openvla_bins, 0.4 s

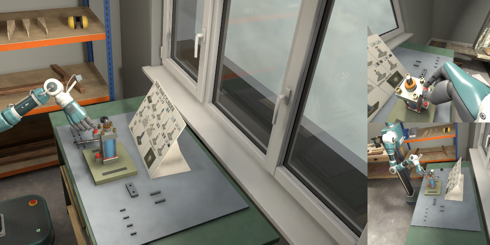R -378 16 1556, 47 59 66, 44 49 -75, 1, tips 15 34 124, 16 55 126, 7 44 74, -10 40 66, -21 39 60. Base. Camera 1920, 6 -83 -56

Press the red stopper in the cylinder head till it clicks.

129 129 129 124 116 145 1 128 133 128 128 127 128 128 128 128 128 128 128 128 128 128 128 128 128
